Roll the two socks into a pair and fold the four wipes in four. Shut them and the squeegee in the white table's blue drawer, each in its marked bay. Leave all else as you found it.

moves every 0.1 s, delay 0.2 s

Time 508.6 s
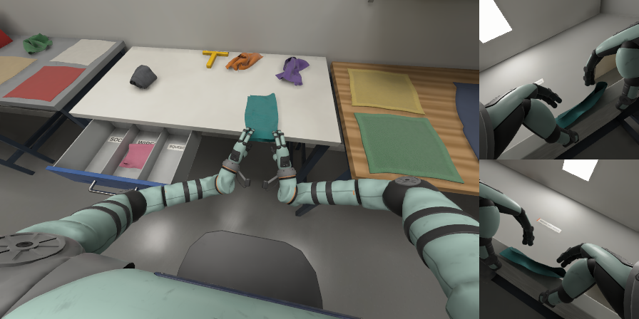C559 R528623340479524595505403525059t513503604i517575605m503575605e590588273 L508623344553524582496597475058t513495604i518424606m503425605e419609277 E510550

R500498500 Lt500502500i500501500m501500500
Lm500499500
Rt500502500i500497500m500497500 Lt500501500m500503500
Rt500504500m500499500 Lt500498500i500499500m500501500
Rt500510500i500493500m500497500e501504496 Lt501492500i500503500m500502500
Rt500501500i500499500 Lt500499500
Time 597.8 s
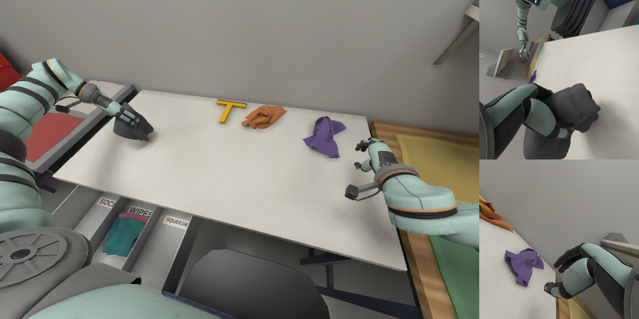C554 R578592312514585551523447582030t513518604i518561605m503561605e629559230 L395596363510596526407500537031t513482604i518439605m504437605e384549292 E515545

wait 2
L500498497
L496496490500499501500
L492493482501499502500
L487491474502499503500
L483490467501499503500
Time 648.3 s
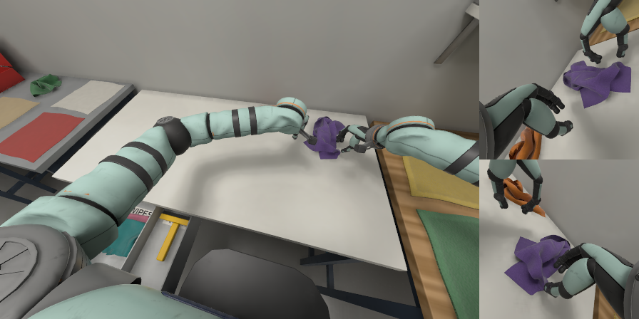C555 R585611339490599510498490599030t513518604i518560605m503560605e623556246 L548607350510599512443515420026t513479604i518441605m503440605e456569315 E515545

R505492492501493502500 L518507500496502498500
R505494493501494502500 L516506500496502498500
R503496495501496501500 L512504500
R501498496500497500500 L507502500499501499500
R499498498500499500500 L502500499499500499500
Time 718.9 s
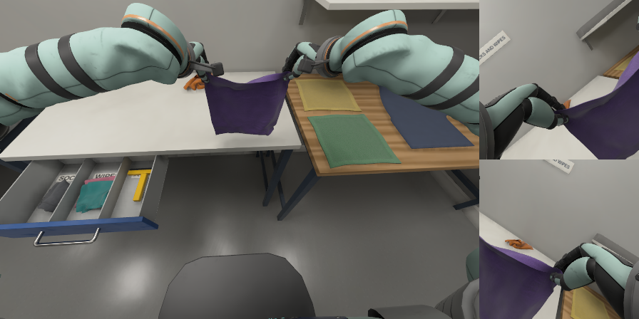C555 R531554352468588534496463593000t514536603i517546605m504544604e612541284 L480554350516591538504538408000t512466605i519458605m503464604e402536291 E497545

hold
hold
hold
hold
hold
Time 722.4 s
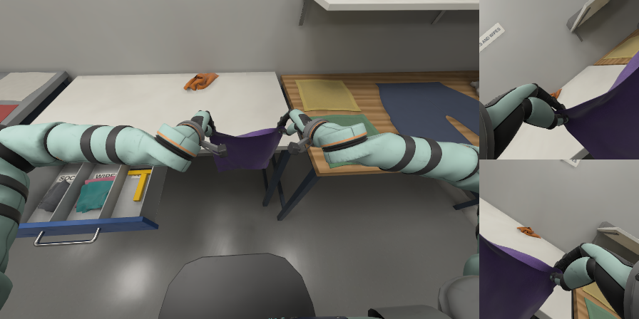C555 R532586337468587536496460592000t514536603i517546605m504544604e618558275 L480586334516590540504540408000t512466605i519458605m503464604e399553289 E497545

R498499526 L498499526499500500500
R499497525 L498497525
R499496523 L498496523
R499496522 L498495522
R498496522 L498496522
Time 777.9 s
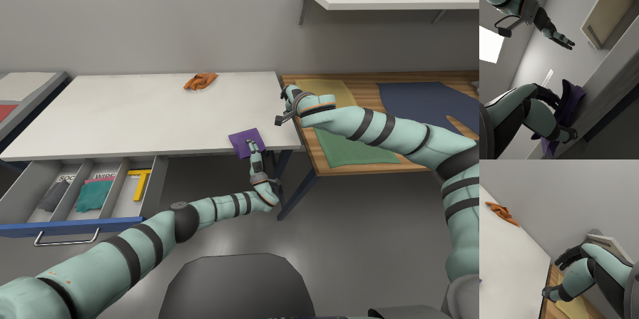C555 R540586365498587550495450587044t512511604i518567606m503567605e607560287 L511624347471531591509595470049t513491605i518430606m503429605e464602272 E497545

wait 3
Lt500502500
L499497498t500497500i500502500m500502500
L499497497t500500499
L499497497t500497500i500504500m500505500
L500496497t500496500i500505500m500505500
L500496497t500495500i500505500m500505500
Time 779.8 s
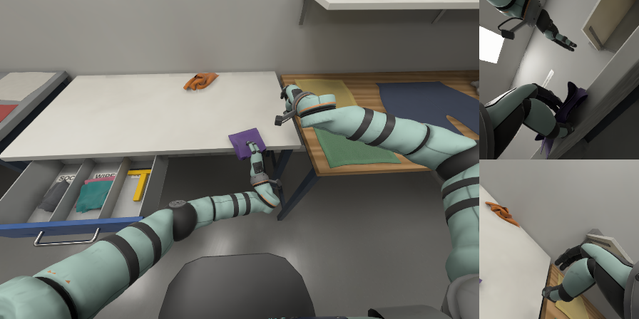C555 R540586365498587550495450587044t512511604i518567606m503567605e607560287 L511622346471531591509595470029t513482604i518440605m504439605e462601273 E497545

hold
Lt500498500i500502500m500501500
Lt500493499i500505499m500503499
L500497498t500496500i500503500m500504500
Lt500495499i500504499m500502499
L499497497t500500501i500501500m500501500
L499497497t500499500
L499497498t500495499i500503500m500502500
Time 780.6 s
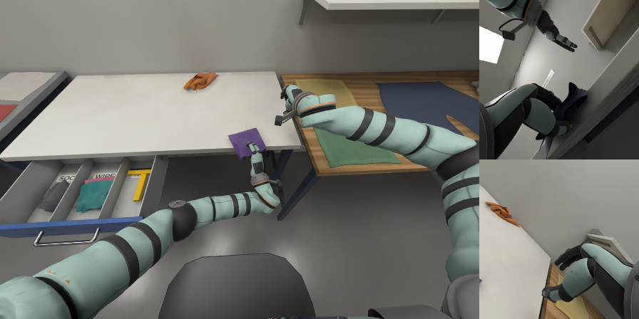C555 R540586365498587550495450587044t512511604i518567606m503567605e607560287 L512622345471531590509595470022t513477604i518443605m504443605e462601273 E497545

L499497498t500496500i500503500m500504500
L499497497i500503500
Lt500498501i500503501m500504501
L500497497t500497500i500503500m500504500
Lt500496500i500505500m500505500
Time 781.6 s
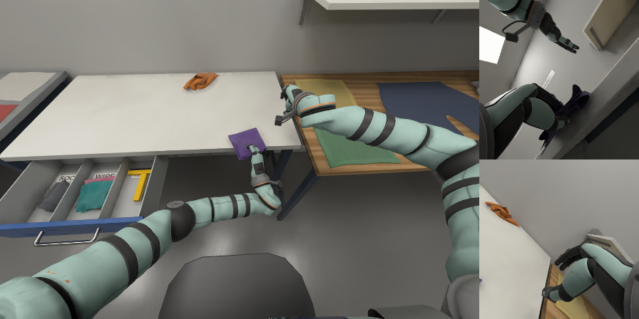C555 R540586365498587550495450587044t512511604i518567606m503567605e607560287 L512620344471531591509595470003t513469605i518453606m504452605e461602273 E497545

Lt500492499i500508497m500506499
Lt500496499i500504499m500507499
Lt500487496i499508497m500504498
Lt501479493i498513495m500506496
Lt502473489i497517493m501507495
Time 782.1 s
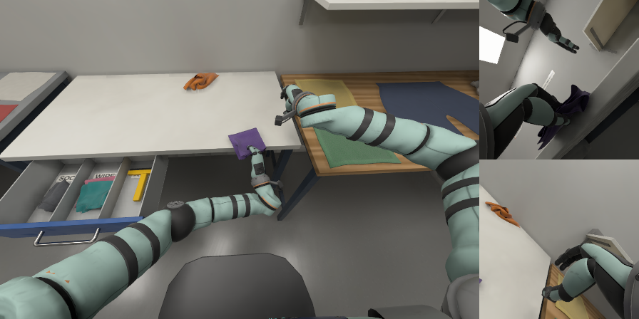C555 R540586365498587550495450587044t512511604i518567606m503567605e607560287 L512620343471531591509595470001t513469606i519456606m503457607e461602273 E497545

hold
Lt502473490
R499498499
hold
Lm500509495
hold
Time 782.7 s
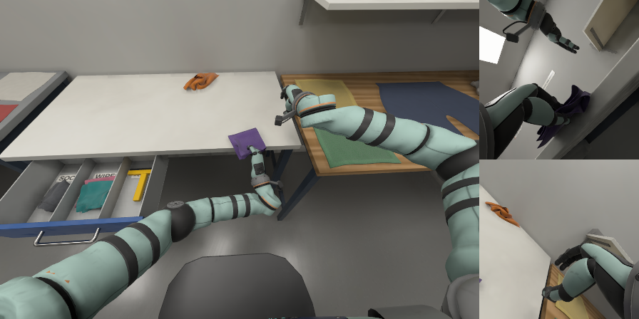C555 R540586365498587550495450587044t512511604i518567606m503567605e607560287 L512620343471531591509595470000t513468606i520457606m504456606e461602273 E497545

hold
L497493503497500499500
L495486507493500497500
L493480509490501496500e483490516
L491476511489502497500e479487519
L489474511489503497500e477487518
L488473511490504497500e476486517
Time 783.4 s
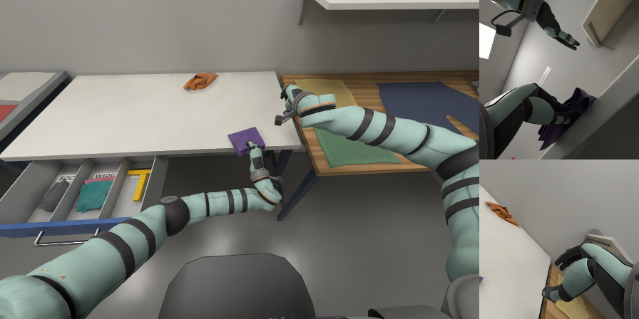C555 R540586365498587550495450587044t512511604i518567606m503567605e607560287 L510616346473541587512591461000t514468606i520456606m505456606e456600277 E497545

L486473511491505498500
L485474511492505498500
L484475510491504498500
L483476509491504498500
L482478506491504498500e475484509
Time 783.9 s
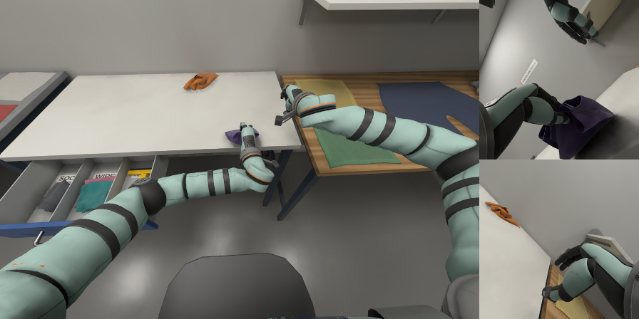C555 R540586365498587550495450587044t512511604i518567606m503567605e607560287 L504603353482558580512582444000t514468606i520456606m505456606e442593286 E497545

L481481504491504498500
L480483503493504498500
L478484501494504498500
L476485500494504499500
L474486500494503500500e472486500
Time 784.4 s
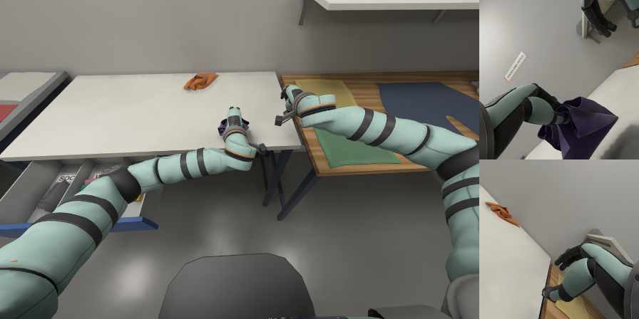C555 R540586365498587550495450587044t512511604i518567606m503567605e607560286 L495593356490571570510570430000t514468606i520456606m505456606e429586289 E497545

L473487500494503499500e471484499
L473488499494504499500
L477492499495503500500
L484495499497501500500
L492497499498501500500
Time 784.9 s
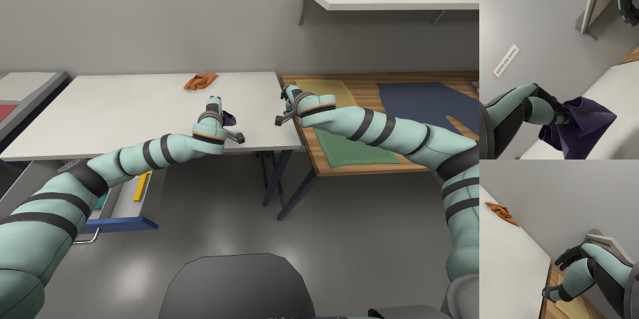C555 R540586365498587550495450587044t512511604i518567606m503567605e608560286 L481587356496579561505562421000t514468606i520456606m505456606e413579289 E497545

hold
L500498499
hold
hold
hold
hold
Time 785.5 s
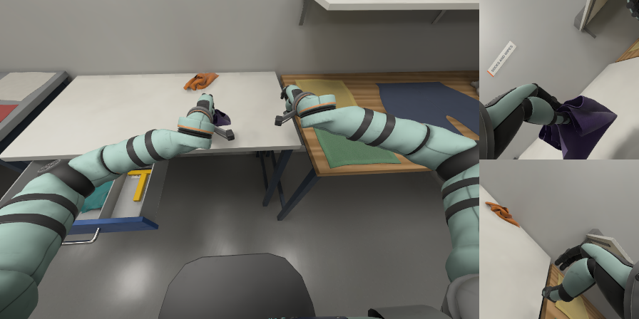C555 R540586365498587550495450587044t512511604i518567606m503567605e608560286 L477586356497581559503559419000t514468606i520456606m505456606e409577287 E497545

hold
L492498495
L482498491
L473498487499500500500e475495488
L468499484498500499500e470492484
L466499484498500499500e469492480
L465498485e469490478
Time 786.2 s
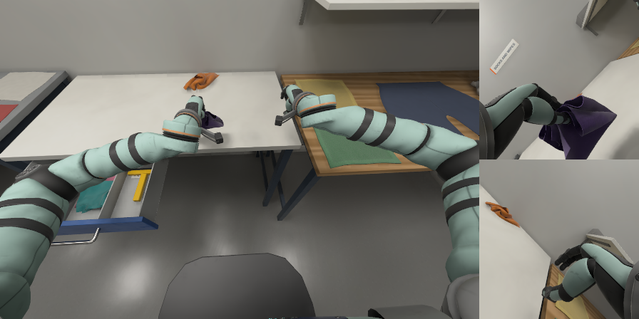C555 R540586365498587550495450587044t512511604i518567606m503567605e608560286 L468585352497581558503558419000t514468606i520456606m505456606e402576284 E497545

L466499484498500500500e470488477
L466499484e471486475
L466498485498499501500e473484474
L466498486e474481473
L466499486498500500500
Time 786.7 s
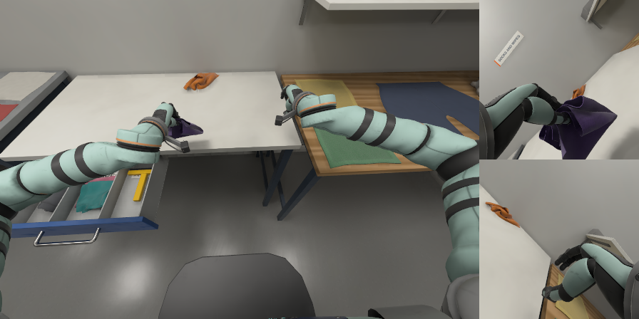C555 R540586365498587550495450587044t512511604i518567606m503567605e608560287 L450585344498583556504556417000t514468606i520456606m505456606e384570271 E497545

L466499486
L465498486498500500500
L465499486498500500500
L466500486498500500500
L466501486
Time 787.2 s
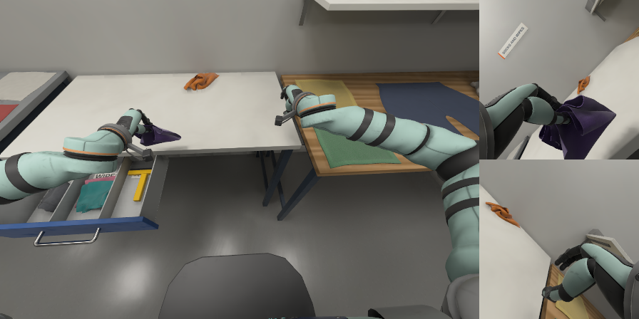C555 R540586365498587550495450587044t512511604i518567606m503567605e608560287 L430586337498585553504553415000t514468606i520456606m505456606e371558254 E497545

L465502485498499500500
L465503485
L465504486498500500500
L465505488
L466505489498500500500
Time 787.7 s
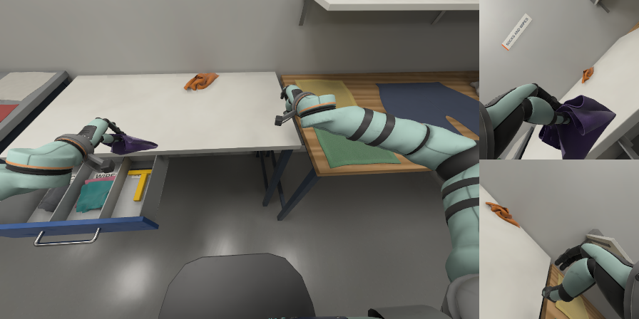C555 R540586366498587550495450587044t512511604i518567606m503567605e608560287 L411588329498587550504550414000t514468606i520456606m505456606e366539236 E497545

L466506491
L466506493498499500500
L466507495
L466509496499500501500
L467511497499500501500
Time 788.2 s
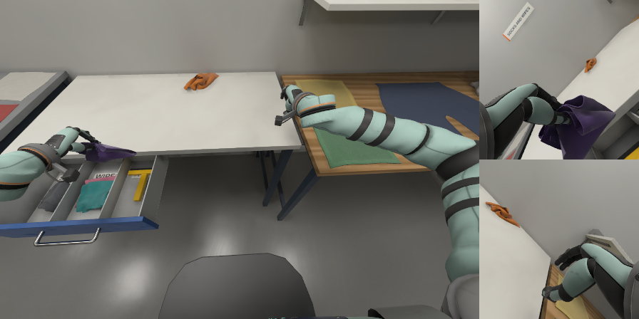C555 R540586366498587550495450587044t512511604i518567606m503567605e608560287 L392592325498588547504547412000t514468606i520456606m505456606e369523228 E497545

L467512497
L467514497499500500500
L468516497
L470517497
L476514498499500500500
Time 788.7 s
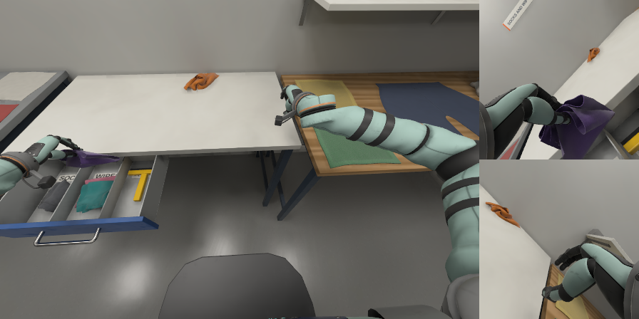C555 R540586366498587550495450587044t512511604i518567606m503567605e608560287 L373600325498589545504545411000t514468606i520456606m505456606e368524227 E497545

L483510499
L488509499
L489509500500500501500e495523495
L487508499e494530487
L484508496e495532483
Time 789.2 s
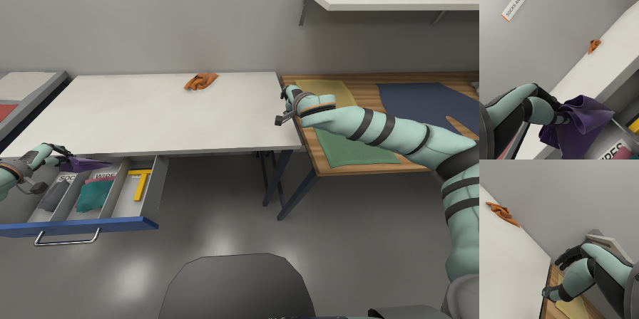C555 R540586366498587550495450587044t512511604i518567606m503567605e608560287 L362608325499590544504544410000t514468606i520456606m505456606e367531228 E497545

L488505497500499500500e497526487
Re499498501 Le499514495
L500497499e499505500
Le500500500
hold
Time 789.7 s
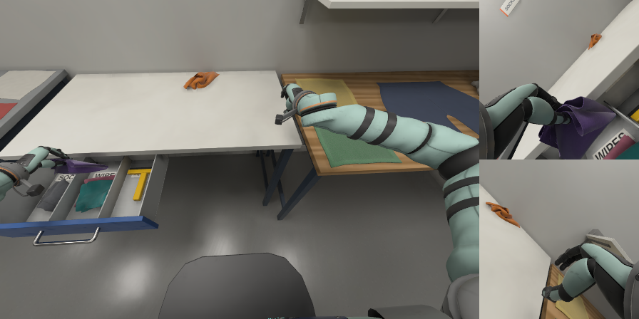C555 R540585365498587550495450586044t512511604i518567606m503567605e608560287 L357611324498590543505544410000t514468606i520456606m505456606e365544222 E497545

hold
hold
L500498499
hold
hold
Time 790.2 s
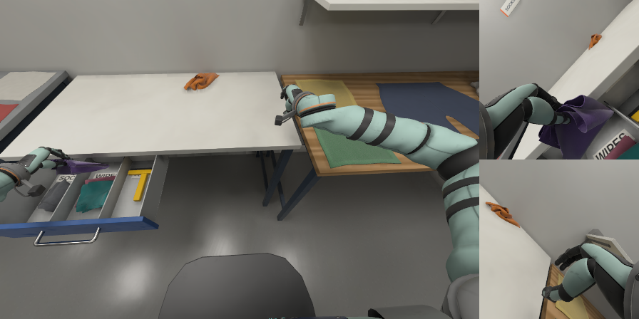C555 R540586366498587550495450587044t512511604i518567606m503567605e608559287 L357611324498590544505544410000t514468606i520456606m505456606e364544222 E497545

hold
hold
hold
hold
hold
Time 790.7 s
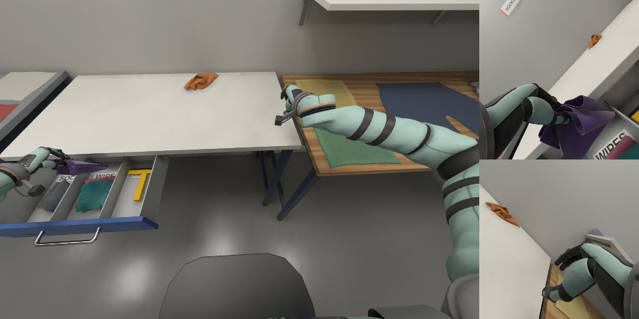C555 R540586366498587550495450587044t512511604i518567606m503567605e608559287 L357612324498590544505544410000t514468606i520456606m505456606e364544222 E497545

hold
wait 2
L502499500500501500500
L505502502501503500500
L499504501e502555482
L493508499501503500500e507563482
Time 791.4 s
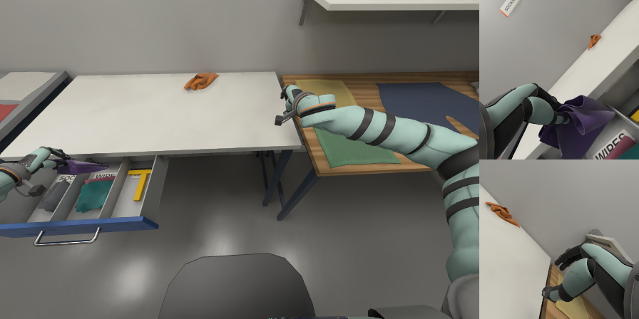C555 R540586366498587550495450587044t512511604i518567606m503567605e608559287 L357612325499590544503544410000t514468606i520456606m505456606e364545222 E497545

L493512498501504500500e510553492
L498512500501505500500e510539501
L499513501501505501500e509531505
L500513500501504501500e508525506
L500514499
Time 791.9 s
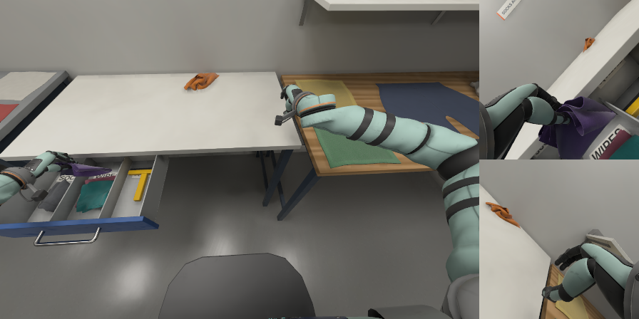C555 R540585366498587550495450587044t512511604i518567606m503567605e608559287 L355618326502589545497545411000t514468606i520456606m505456606e368572216 E497545

L499514498500501500500
L500514497
L500511496
L501509494499500501500
L501507490498500501500
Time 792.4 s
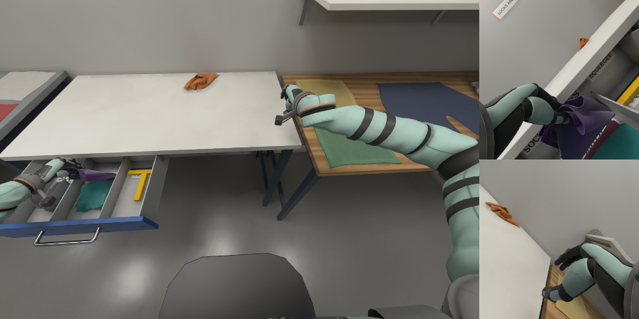C555 R540585365498587550495450587044t512511604i518567606m503567605e608559287 L355627325504589545494545411000t514468606i520456606m505456606e372582217 E497545

L501504486497500500500
L501504484497500500500
L501505485497500500500
L501506486495500500500
L501506487494500501500
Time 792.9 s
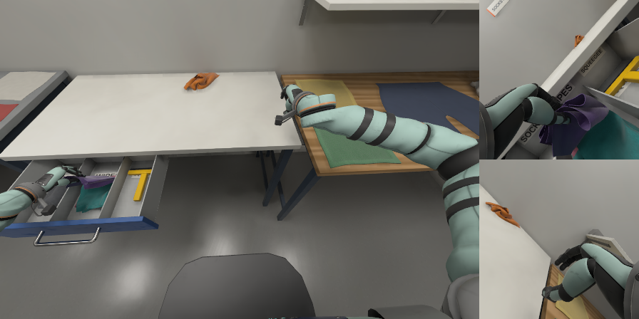C555 R540585365498587550495450587044t512511604i518567606m503567605e608559287 L355632319503591541493541409000t514468606i520456606m505456606e372582213 E497545

L501507488494500501500
L501508489493500500500
L501509490493500500500
L501509491493500501500
L500509491492500501500
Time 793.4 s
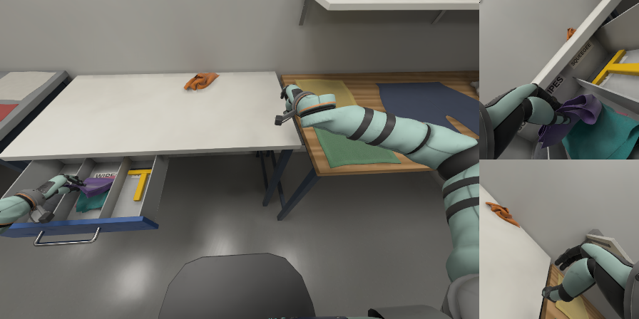C555 R540585366498587550495450587044t512511604i518567606m503567605e608559287 L355637312503595530493531405000t514468606i520456606m505456606e370577211 E497545

L500509492492501501500
L501508494494500500500
L501505496496500500500
hold
hold
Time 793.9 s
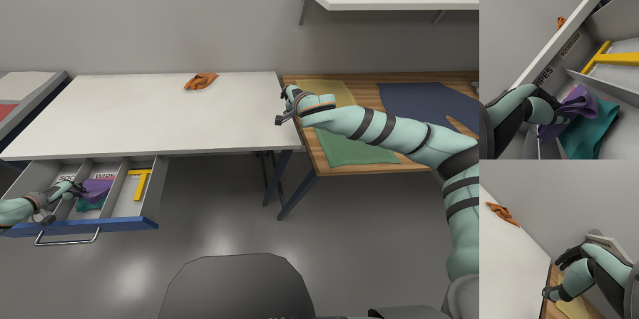C555 R540585366498587550495450587044t512511604i518567606m503567605e608559287 L355643308502598518493518402000t514468606i520456606m505456606e368573213 E497545

L501498499
hold
hold
hold
hold
L502498500
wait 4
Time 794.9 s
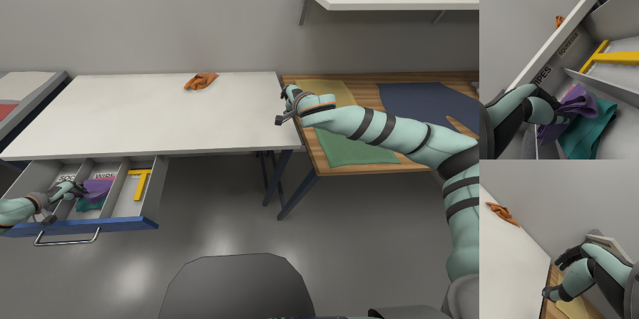C555 R540585366498587550495450587044t512511604i518567606m503567605e608559287 L355643308502598517492517402000t514468606i520456606m505456606e368573214 E497545

hold
L501499497
L501501496
L501501496
L501501496
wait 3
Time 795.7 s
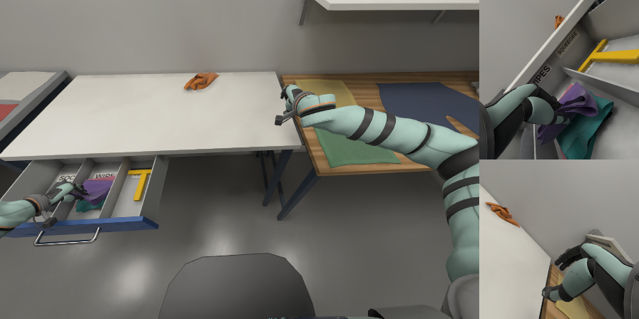C555 R540585366498587550495450587044t512511604i518567606m503567605e608559287 L355645307502598517492517402000t514468606i520456606m505456606e368573213 E497545

hold
Lt501476491i497515494m499508496
Lt500485495i497508497m499504497
Lt500496497i499498499m499499498
Lt501500498i502494501m499497499
Li502494500
Lt501499498i502493500m499498500
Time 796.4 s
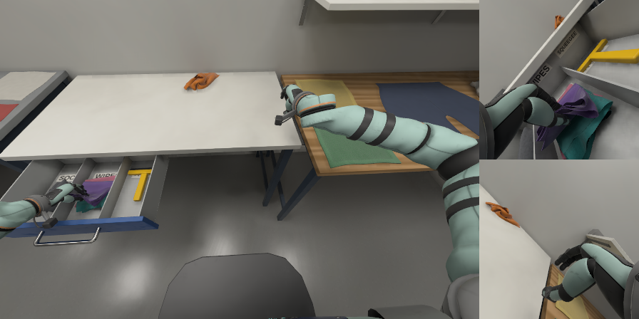C555 R540585366498587550495450587044t512511604i518567606m503567605e608559287 L355645306502598517492517402001t512469606i517456606m504455605e368573213 E497545

Lt500500499i501498498
Li500501499
Lt500503501i499500500m500498500
L501497499
Lt500505501i499497500m500496500
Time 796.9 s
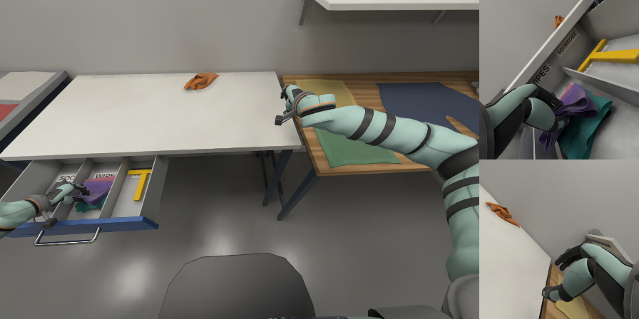C555 R540585366498587550495450587044t512511604i518567606m503567605e608559287 L355645306502598517492517402004t513468604i518452605m503452605e368573213 E497545

Lt500503500i500497500
hold
hold
Lt500503500i500497500m500497500
L501497499
hold
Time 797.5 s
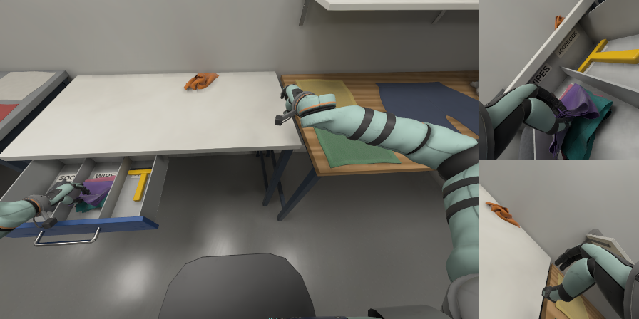C555 R540585366498587550495450587044t512511604i518567606m503567605e608559287 L355644306502598517492517402012t513473604i518448606m503448605e368573213 E497545

hold
Lt500503500i500497500m500497500
hold
L501497499
hold
Lt500503500i500497500m500497500
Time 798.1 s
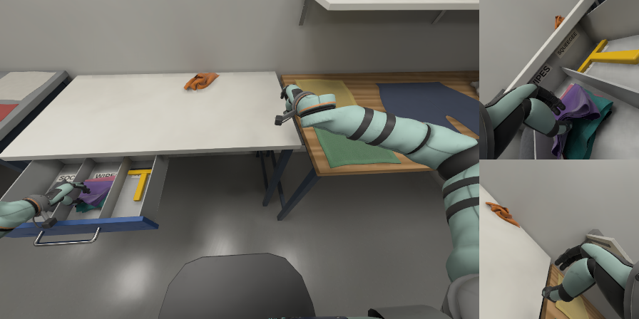C555 R540585366498587550495450587044t512511604i518567606m503567605e608559287 L355644306502598517492517402022t512478605i518443606m503443605e368573213 E497545

hold
Li500498500
hold
Lt500503500i500497500m501498500
L500497499
Li500498500m500498500
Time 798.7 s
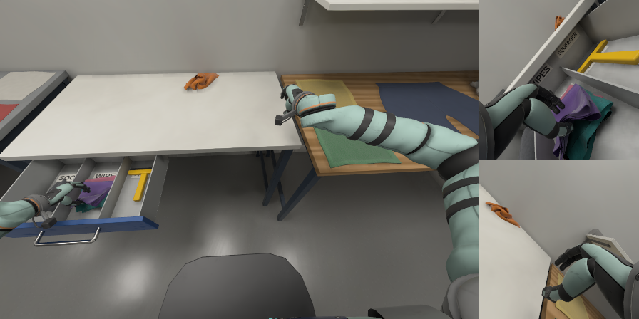C555 R540585366498587550495450587044t512511604i518567606m503567605e608559287 L355644306502598517492517402028t512481604i518440606m503440605e368573213 E497545

hold
L501498499t500503500i500498500m500497500
hold
L501497499
hold
Lt501502500i500498500m500499500
hold
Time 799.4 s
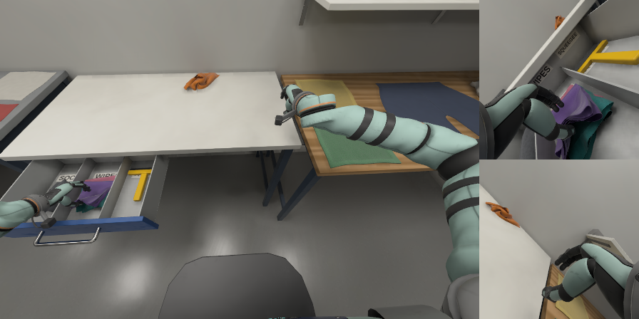C555 R540585366498587550495450587044t512511604i518567606m503567605e608559287 L355644306502598517492517402037t512485604i518436606m504436605e368572213 E497545

Lm500499500
hold
hold
hold
hold
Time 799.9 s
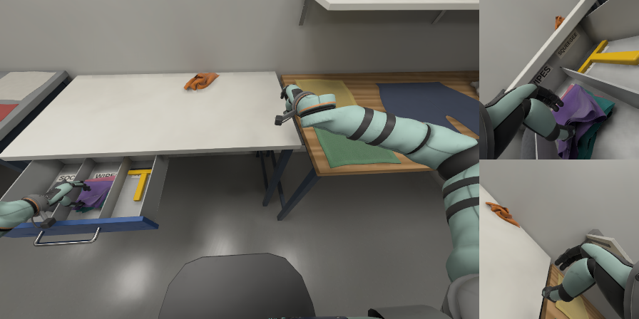C555 R540585366498587550495450587044t512511604i518567606m503567605e608559287 L355643306502598517492517402040t513487604i518434606m504435605e368572213 E497545

hold
Lt500501500i500499500m500498500
L501497498t500502500i500498500m500497500
L501496498t500504500i500496500m500496500
L501495499t500502500i500498500m500498500e501502499
L501495499t500505500i500495500m500496500e501502499
L500496498t500502500i500498500m500498500e500499500
L500496498t500506500i500495500m500495500
L501496498t500502500i500498500m500498500
